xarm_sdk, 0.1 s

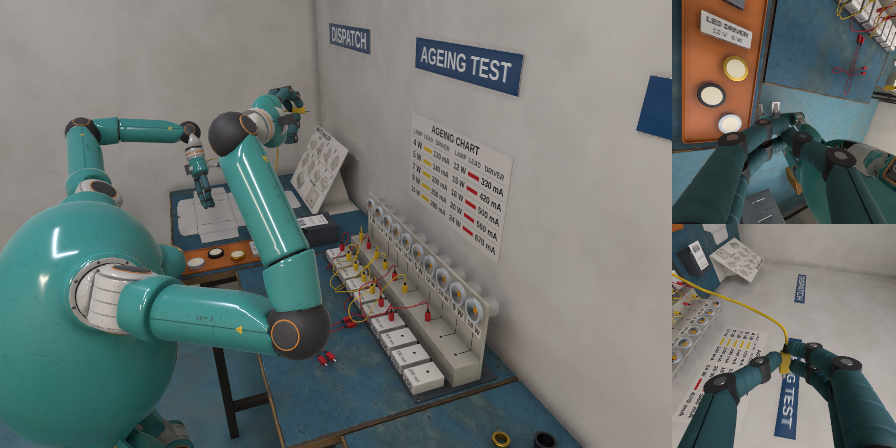R 421 -162 613, 75 66 -8, -7 19 98, 6, tips 0 -11 144, 12 12 146, -12 12 146. L 360 395 230, -2 -51 -86, -3 -86 51, 0, tips 0 5 144, 12 -3 146, -12 -3 146. Base. Camera 36 -984 824, 44 78 -45, 86 -51 -3
right.set_servo_cartesian([421.2, -162.3, 613.5, 94.7, 10.9, 132.1])
right.set_gripper_position(38)
right.move_thumb(0.0, -10.8, 144.0)
right.move_index(11.5, 11.6, 145.9)
right.move_middle(-11.5, 12.4, 146.4)
left.set_servo_cartesian([360.0, 395.2, 230.2, 149.3, 0.2, -2.1])
left.set_gripper_position(0)
left.move_thumb(0.0, 5.4, 144.4)
left.move_index(11.5, -2.8, 145.9)
left.move_middle(-11.5, -2.6, 146.2)
base.move(0.0, 0.0, 0.0)

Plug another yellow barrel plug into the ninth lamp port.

right.set_servo_cartesian([421.2, -162.3, 624.5, 94.6, 10.8, 132.1])
right.set_gripper_position(0)
right.move_thumb(0.0, -2.8, 140.8)
right.move_index(11.5, 5.1, 143.6)
right.move_middle(-11.5, 4.6, 143.6)
left.set_servo_cartesian([360.0, 395.2, 230.0, 149.3, 0.2, -2.1])
left.set_gripper_position(3)
left.move_thumb(0.0, 4.1, 144.4)
left.move_index(11.5, -2.5, 145.1)
left.move_middle(-11.5, -2.2, 145.6)
base.move(0.0, 0.1, 0.0)
